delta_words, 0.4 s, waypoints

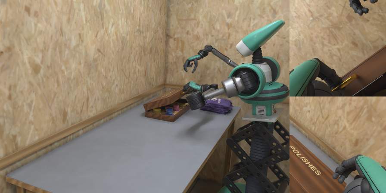R 352 408 2255, -17 97 -20, -98 -14 17, 31, tips 14 23 124, 24 70 125, 6 70 125, -10 41 66, -21 39 60. L 304 532 2078, -62 68 38, 59 73 -35, 0, tips 14 -43 123, 22 -52 125, 5 -49 123, -10 -43 56, -22 -42 51. Base. Camera 690, 1 26 96, 100 -2 0

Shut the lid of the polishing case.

R right 1 near 1 tipaway 0 open 1t500500500i500500500m500500500r500500500l500500500 L right 18 down 34 near 7 tipaway 1 tipleft 2 open 1t501482492i498510496m500505498r500501500l501500500 B500500500
